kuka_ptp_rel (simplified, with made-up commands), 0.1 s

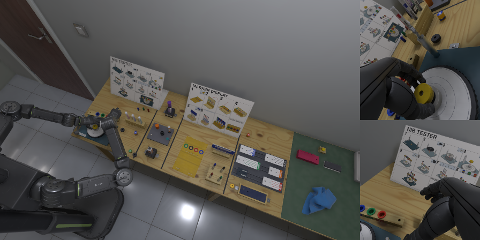R joints 46 45 -38 107 -124 69 -127, 571 -157 220, 0 47 -88, 100 -1 0, 81, tips 13 -10 103, 18 89 104, 3 90 105, -11 90 102, -24 88 86. L joints 79 27 -107 99 44 -43 55, 512 -6 61, 0 0 -100, -77 64 0, 34, tips 13 -16 105, 20 -64 106, 5 -62 106, -9 -36 47, -18 -35 43. Torso joints 750. Base. Camera 165 -775 1382, 41 16 -90, 36 -93 0

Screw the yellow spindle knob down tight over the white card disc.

R: PTP_REL {A1 0.02, A2 -0.03, A3 -0.02, A4 -0.05, A5 -0.01, A6 0.00, A7 -0.02}
L: GRIP(42.0)
L: SET_middle({middle_x 0.5, middle_y -0.5, middle_z -1.0})
L: SET_ring({ring_x 1.0, ring_y 2.0, ring_z 1.2})
L: SET_little({little_x 0.9, little_y 0.2, little_z 2.3})
